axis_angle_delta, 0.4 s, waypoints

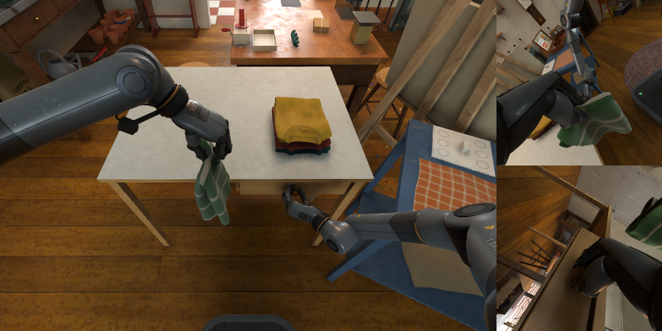R 574 -168 664, 98 -1 -21, 1 100 1, 16, tips 17 28 123, 25 62 125, 6 60 124, -13 56 121. L 474 79 987, -1 0 -100, 10 99 0, 5, tips 16 -31 124, 24 -53 125, 6 -54 125, -13 -48 121. Base. Head 0 52. Camera 152 -1 1388, 60 0 -80, 0 -100 0

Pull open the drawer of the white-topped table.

right position: -1.6 0.1 0.1; rotation: 0.22 0.43 0.88 0.2; gripper: 0.1; thumb: 0.3 2.9 -1.1; index: -0.2 -2.0 -0.8; middle: 0.0 -0.8 -0.4; ring: 0.0 0.0 0.0
left position: -0.2 0.0 0.1; rotation: -0.77 -0.56 -0.29 0.1; gripper: 0.0; thumb: 0.3 -2.3 -0.8; index: -0.1 1.2 -0.5; middle: 0.0 0.8 -0.4; ring: 0.0 0.0 0.0
base: 0.0 0.0 0.0
head: 0.1 0.0
